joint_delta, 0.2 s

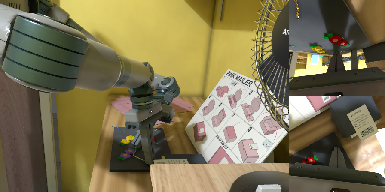R joints 78 19 -102 97 -116 79 107, 608 -54 24, 19 -8 -98, -40 -92 0, 1. L joints 48 29 -62 81 -73 73 101, 552 16 34, -33 -74 -58, 92 -40 0, 2. Torso joints 749. Base. Camera 677 -667 416, -15 94 -30, 98 17 5

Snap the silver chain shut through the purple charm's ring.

R501498498500497503503513 L500499499499498500500499 B500500500
